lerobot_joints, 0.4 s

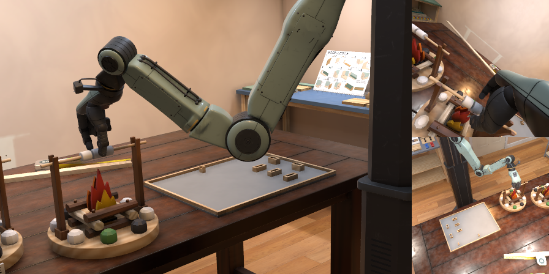R joints -42 22 109 -29 -103 36, 552 316 1147, 0 -1 -100, 99 -13 0, 29, tips 19 23 149, 20 90 150, 8 53 89, -14 48 80. Torso joints 832. Base. Camera -618 1059 1504, 70 -67 -25, -70 -71 -5
{"j1.pos": -42.2, "j2.pos": 21.7, "j3.pos": 109.1, "j4.pos": -28.6, "j5.pos": -103.4, "j6.pos": 35.9, "grip.pos": 25, "thumb_x.pos": 19.4, "thumb_y.pos": 22.6, "thumb_z.pos": 148.5, "index_x.pos": 19.5, "index_y.pos": 89.6, "index_z.pos": 149.9, "middle_x.pos": 7.8, "middle_y.pos": 52.5, "middle_z.pos": 88.9, "ring_x.pos": -13.7, "ring_y.pos": 47.9, "ring_z.pos": 79.8, "t1.pos": 831.5, "forward.pos": 0.0, "left.pos": 0.0, "turn_left.pos": 0.0}

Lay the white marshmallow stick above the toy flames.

{"j1.pos": -42.2, "j2.pos": 26.3, "j3.pos": 112.2, "j4.pos": -29.7, "j5.pos": -110.2, "j6.pos": 32.0, "grip.pos": 25, "thumb_x.pos": 19.8, "thumb_y.pos": 22.9, "thumb_z.pos": 148.5, "index_x.pos": 20.0, "index_y.pos": 88.4, "index_z.pos": 149.9, "middle_x.pos": 7.5, "middle_y.pos": 52.1, "middle_z.pos": 88.9, "ring_x.pos": -13.7, "ring_y.pos": 47.9, "ring_z.pos": 79.9, "t1.pos": 831.5, "forward.pos": 0.0, "left.pos": 0.0, "turn_left.pos": 0.0}
